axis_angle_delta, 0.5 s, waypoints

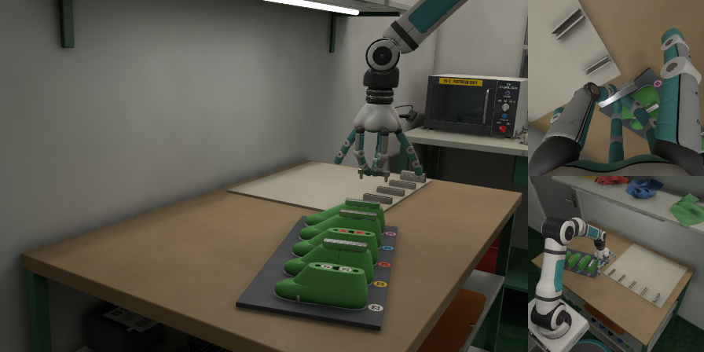R 569 164 123, 0 -1 -100, -10 100 -1, 12, tips 0 -12 147, 94 -30 143, 8 13 146, -8 12 147, -96 -31 142. Base. Camera 135 1314 385, 52 -82 -23, -84 -54 3

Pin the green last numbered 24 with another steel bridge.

position: -3.5 13.7 0.2; rotation: -0.01 0.04 1.00 5.8; gripper: 0.0; thumb: 0.0 1.3 -0.7; index: -0.1 0.1 0.1; middle: -0.2 -0.9 -0.4; ring: 0.3 -1.2 -0.7; little: 0.4 0.2 0.1
base: 0.0 0.0 0.0
